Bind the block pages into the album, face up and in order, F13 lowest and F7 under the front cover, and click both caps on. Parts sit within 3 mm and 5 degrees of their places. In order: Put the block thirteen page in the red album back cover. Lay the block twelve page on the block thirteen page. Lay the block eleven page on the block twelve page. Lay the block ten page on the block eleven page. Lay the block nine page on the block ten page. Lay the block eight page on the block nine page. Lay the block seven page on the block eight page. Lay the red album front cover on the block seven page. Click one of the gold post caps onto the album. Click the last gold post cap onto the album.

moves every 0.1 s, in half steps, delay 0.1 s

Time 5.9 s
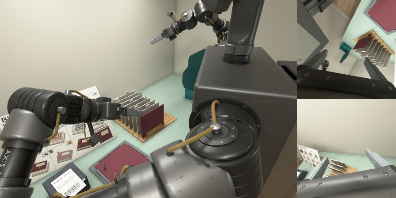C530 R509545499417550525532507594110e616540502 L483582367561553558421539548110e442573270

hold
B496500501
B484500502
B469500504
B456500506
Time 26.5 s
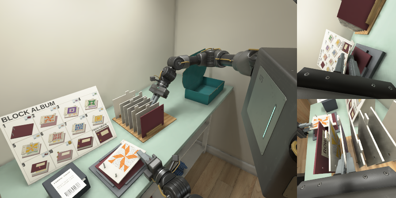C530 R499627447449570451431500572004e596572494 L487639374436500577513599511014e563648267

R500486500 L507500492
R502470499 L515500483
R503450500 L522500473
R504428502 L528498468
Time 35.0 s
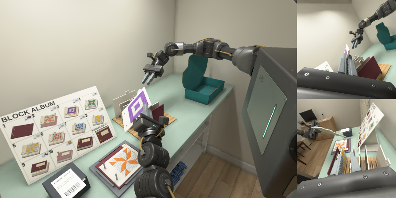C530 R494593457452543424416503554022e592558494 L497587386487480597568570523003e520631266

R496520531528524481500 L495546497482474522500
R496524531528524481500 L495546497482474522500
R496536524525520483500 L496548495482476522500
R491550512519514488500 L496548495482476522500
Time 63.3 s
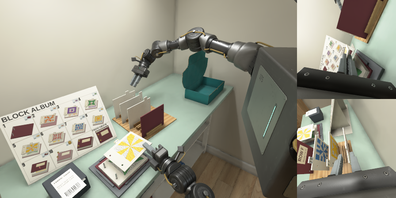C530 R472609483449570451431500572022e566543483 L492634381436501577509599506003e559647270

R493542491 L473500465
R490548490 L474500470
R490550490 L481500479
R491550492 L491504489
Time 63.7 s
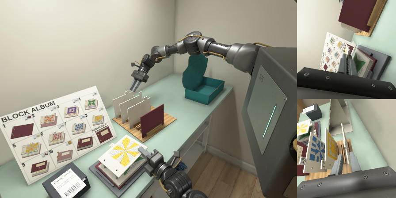C530 R470617482449570451431500572022e564548482 L487634375436501577509599506003e556646265

R492546493500502500500 L498510494
R494532492 L502514499
R496520495 L500516500
R499510498 L500514500503500498500
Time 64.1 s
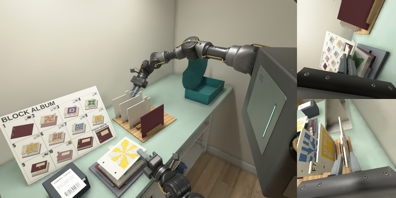C530 R468626480449570451431500572022e562554481 L487637374436501577509599506003e555646263

L499510498506500495500
L499508498506500495500
L499504498506500495500
hold
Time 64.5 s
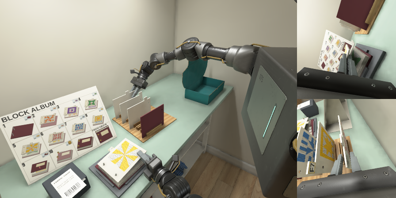C530 R468626480449570451431500572022e561555481 L486639374436500577512599510003e556646263

L500500500
hold
hold
R500500500500500500478 L500500500500500500511
hold
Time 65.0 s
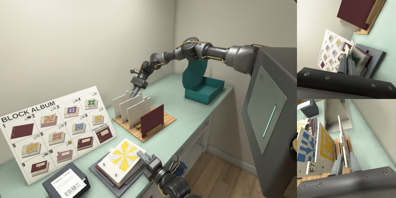C530 R468626480449570451431500572022e561555481 L486639374436500577513599511003e556646263

hold
hold
hold
hold
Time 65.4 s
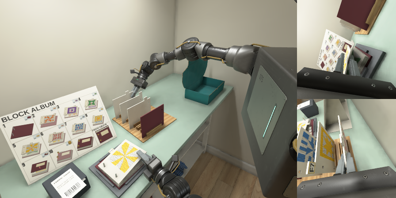C530 R468626480449570451431500572004e561555481 L486639374436500577513599511014e556646263

R500498497 L502500499
R500490497 L505500493
R500480500500500500500 L510498487
R503458500 L518498478
R503438500 L525500470e514498466
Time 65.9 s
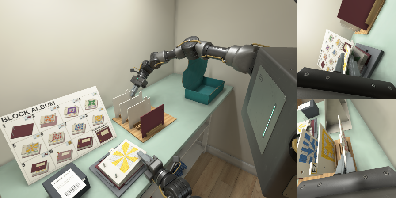C530 R468624480449571451431500573004e562553481 L488639373436500577513599511014e557646262

R505416503 L528500465
R508400507 L527498466
R511392507 L521484481505506496500
R512388506 L512468493508510491500
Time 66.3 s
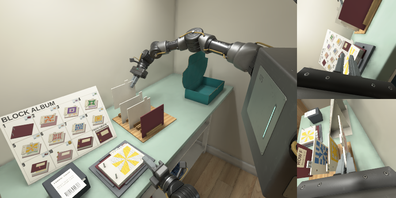C530 R470603481448570451431500573004e566539482 L494638366437500578514598512014e561645253

R514392492497496502500 L504452505512516486500
R519398470491492505500 L501440512516522482500
R525424435485486510500 L500434513518524481500
R530450408478480514500 L501434512518526481500
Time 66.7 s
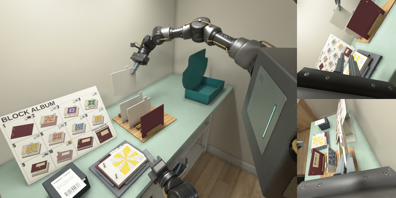C530 R473584477448567447429501570004e571530483 L494628367447498585526595518014e554643250

R531474397474478518500 L501436512518526478500
R531486397472478519500 L503438513518526478510
R529494401472476519500 L504442512518526478500
R528494409472476519500 L502444509518526478500
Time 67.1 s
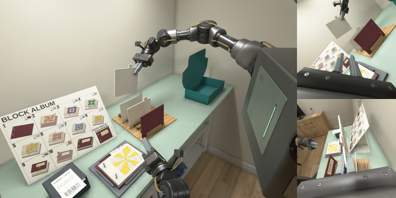C530 R479579456451550429419502558004e581534489 L495615370462493592544587524024e540637247

R527494415472476519500 L503444508520526480500
R528494422472478519500 L503446508520526480500
R528494429472478519500 L503448508520526480500
R527494438472476519500 L503448508518526478500
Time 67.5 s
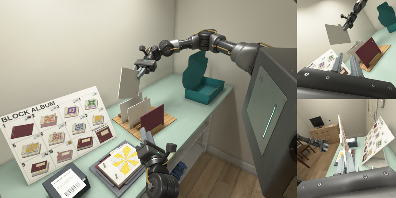C530 R486577437460526412409500542004e584548492 L495602372480484597563573526024e528631247

R526494442472476519500 L503450508518526478500
R524494446472476519500 L502452506520526480500
R524494453472478519500 L501452504520526480500
R525494457472478519500 L502452503520526480500
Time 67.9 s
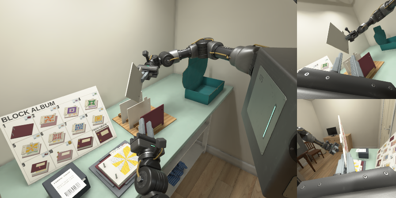C530 R491576426473503404404494526004e581559491 L496592373494472596578559522024e522628249

R524494463472478519500 L504452505520526480500
R524494469471476518500 L504454505518526478500
R522494473472476517500 L501454502518524478500
R521496478475478517500 L501456502520524480500
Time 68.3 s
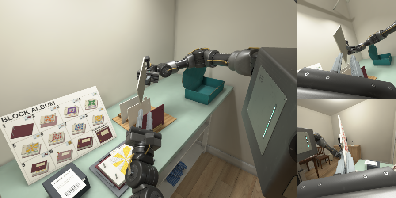C530 R496575420488484402402486514004e578569488 L497583374505461592588545514024e519627253

R516496485483484514500 L502456503520526480500
R509498493489490509500 L502458503520526480500
R505498496492496503500 L501458502518524481500
L501462502516522482500
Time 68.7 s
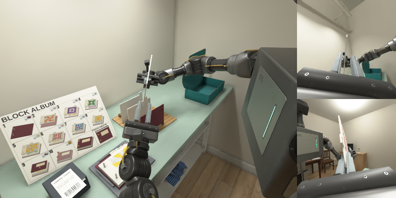C530 R498574417500473404402479506004e574580484 L497574374514447584595530503024e517628260

L500472500512516486500
L502482499508510491500
L502490499503504495500
hold
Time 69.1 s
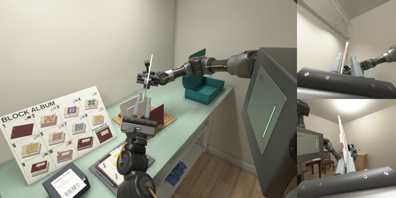C530 R498574417500471404402479506004e574581484 L497569375518440578597522494024e517629266

L500500500
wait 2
L502496506
L504490515
L507478528503502500500e487492525
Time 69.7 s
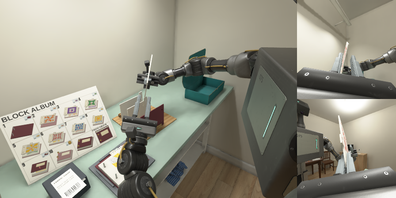C530 R498574417500472404402479506004e574581484 L497568375517440578598521494024e517629267

L508472537
L511468543
L511470540
L508476529
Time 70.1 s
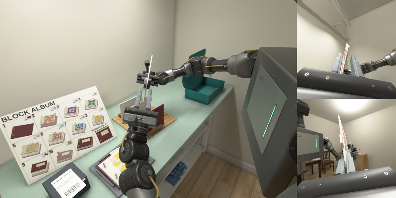C530 R498574417500472404402479506004e574581484 L499563382518439577598521494024e514627273

L504486518
L501494507
L501498502
hold
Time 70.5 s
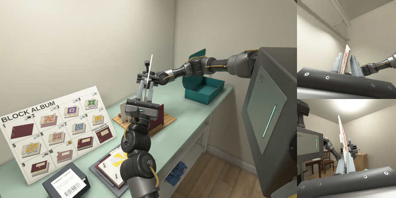C530 R498574417500472404402479506004e574581484 L500560387518439577598521494024e513626278

L502500499500500500476
hold
hold
hold
hold
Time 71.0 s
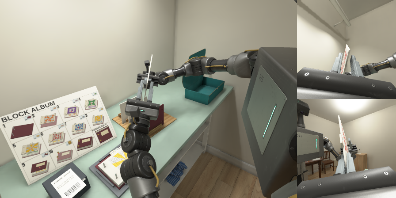C530 R498574417500472404402479506004e574581484 L500560387518439577598521494018e513626278

hold
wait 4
R500500500500500500518
hold
hold
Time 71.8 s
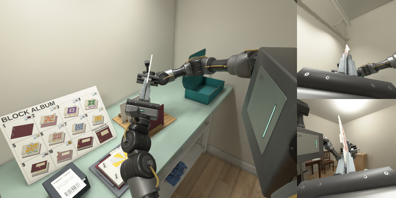C530 R498574417500472404402479506006e574581484 L500560386518439577598521494003e513626278

hold
hold
hold
R502502509
R501506524
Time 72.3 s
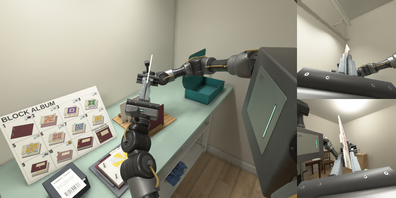C530 R498574418500472404402479506022e574581484 L500560386518439577598521494003e513626278

R500514546
R500518561503500500500
R501522563508506497500 L498504501497498502500
R499522551514512489500 L498512501493492508500
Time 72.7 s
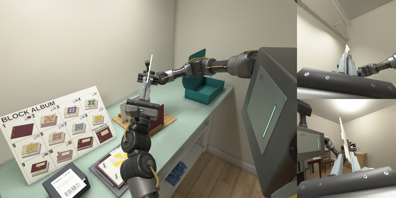C530 R498578429498474403402480508022e576582484 L499560387518440578597522494003e513626278

R500522538519516485500 L500522500490486513500
R502522534525520483500 L502530499486480518500
R500522533526522482500 L497536500483476521500
R499524534528524481500 L496538501482476522500
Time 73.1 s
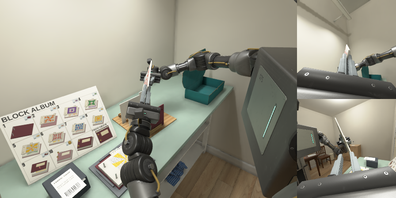C530 R498583437483491402402489518022e583570490 L499566387514449585594533504003e512625272

R497524532528524481500 L497540500482476522500
R500522533528522481500 L497540500482476522500
R501520530528522481500 L497540500482474522500
R499520528528524481500 L497540500482476522500
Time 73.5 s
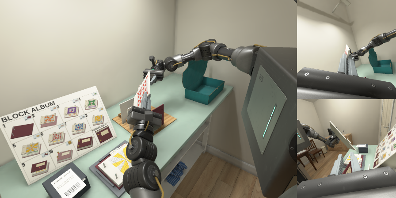C530 R498587443469510406405497531022e589560493 L498573387506461592587547514003e512625268

R499520528529524482500 L496542498480476520500
R502520529529522482500 L493542498480476520500
R501518527528522481500 L496542498482476522500
R501518527528522481500 L496544498482476522500
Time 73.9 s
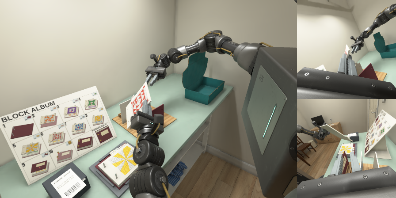C530 R498591449456533416412501547022e595548495 L498582387495474596575562521003e514625263

R501518527528522481500 L495546497482474522500
R503516526528522481500 L495546497482474522500
R503518526526524482500e509484498 L495546497482476522500
R501524524526524482500e504492499 L495548497482476522500
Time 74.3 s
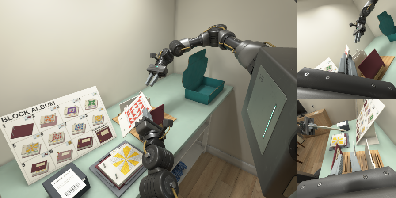C530 R498595455449557435422502563022e599540495 L496593386479487597558578524003e520630262

R498536520525520483500e490496497 L495548497482476522500
R493548511520516487500e478498494 L495550497482474522500
R491552502513510490500e476502496 L493550495482474522500
R492542496 L493554495482474522500
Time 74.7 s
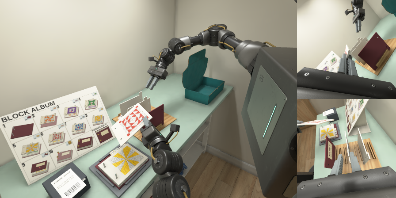C530 R498604458448569449430500571022e598540495 L495602385465494593542588522003e526634263

R495524497 L495554494482476522500
L497556492482476522500
L495562491482474522500
L495570491482474522500
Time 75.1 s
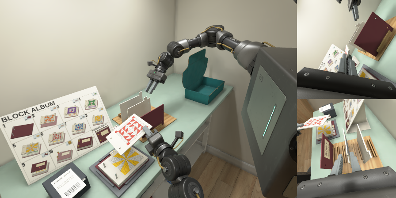C530 R497608458449570451431500572022e595541494 L494616384448500585522596514003e543643267

L495576491483476521500
R500500500 L495578494487482515500e553514509
L496568495490488510500e534508504
L499544498e518504501
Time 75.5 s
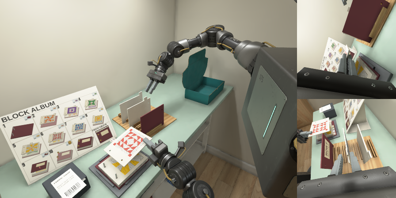C530 R497608458449570451431500572022e595541494 L493631382437501578509599506003e555647270

L502522499e507502499
L502508499
hold
hold
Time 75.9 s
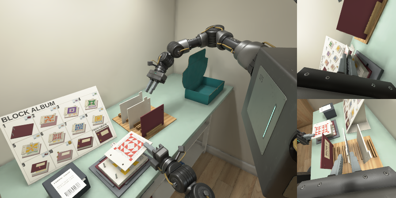C530 R497608458449570451431500572022e595541494 L493634382437501577509599506003e556647269

R499506498 L492500493
R498514497 L486500485
R495528494 L479498473
R491540492 L474498467
R490548490 L475500469
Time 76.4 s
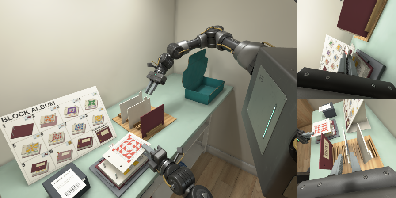C530 R496612457449570451431500572022e593543494 L490634378437501577509599506003e553646265

R490550490 L481502476
R491550492 L491506489
R492546493 L498510497
R493534495500502500500 L500514500
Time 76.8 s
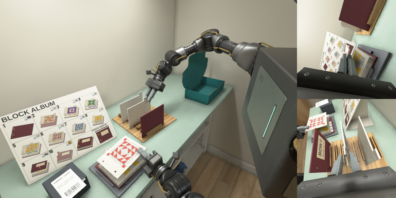C530 R494622455449570451431500572022e588548493 L487635374437501577509599506003e552645262

R496520495 L500514500
R498508497 L500514497503498498500
L500510497506500495500
L500506500506500495500
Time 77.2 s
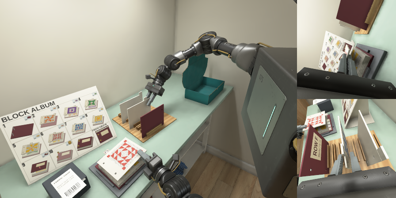C530 R493626454448570451431500573022e587550493 L487638374436501577510599508003e553645262

L500504500505500496500
L499502498503500498500
hold
hold
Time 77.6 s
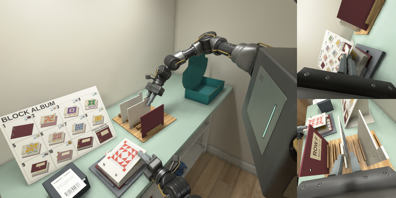C530 R493626454448570451431500573022e587550493 L487639374436500577513599510003e553645262

L500500500
hold
R500500500500500500478 L500500500500500500511
hold
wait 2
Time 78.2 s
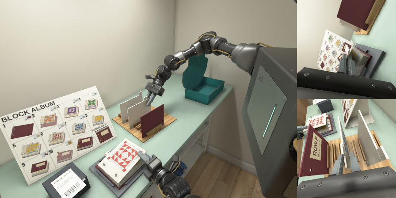C530 R493626454448570451431500573012e587550493 L487639374437500577513599510012e553645262

hold
hold
R502496499 L503500498
R502486499 L507500492
R500468500 L513500485
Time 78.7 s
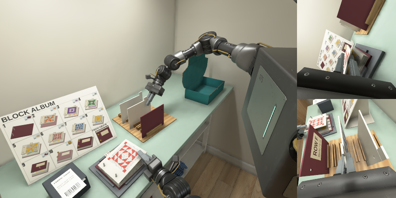C530 R493625454448570451431500573004e588549493 L487639374437500577513599510014e554645261

R500448500e507470499 L522500473
R504428502 L528498468
R507410505 L528498465
R509398508 L525492473503502498500
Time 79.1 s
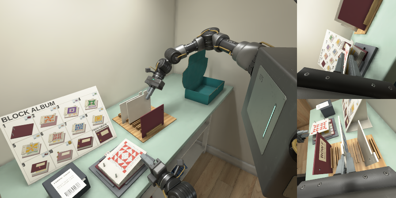C530 R494611455448570451431500573004e591542493 L492639367437500577513599510014e558644255

R510390510 L515478486506506495500
R510388500498496501500 L507460499510512490500
R509392485495494504500e522458496 L502444509513520485500
R507410464488490507500 L501436512518524481500
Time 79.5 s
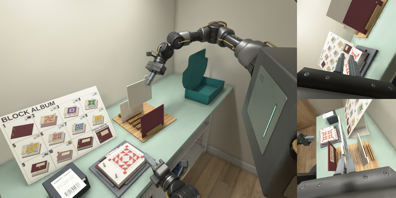C530 R496589455448569449430500571004e597534493 L494631367443499582521597515014e553642250

R509436440481484512500 L500432513520526480500
R506462427477480516500 L503436513518526478500
R504480424472478519500 L501436514518526478500
R502492428472476519500 L501440512518526478510
